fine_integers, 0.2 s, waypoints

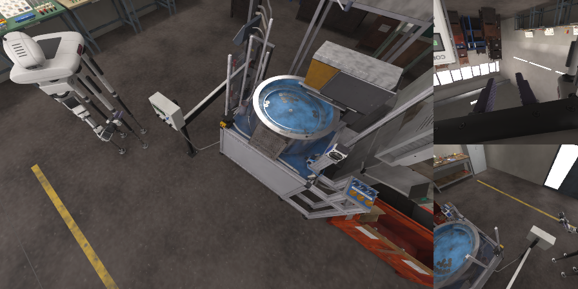R 443 387 199, -91 42 0, -41 -89 -20, 36. Base. Camera 1489 970 1235, -46 11 -88, 25 97 -1
44320,38704,19950,-19420,2248,18552,3592,0,0,0

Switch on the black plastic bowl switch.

45212,44211,17458,-18731,2718,16999,3592,3,-5,0
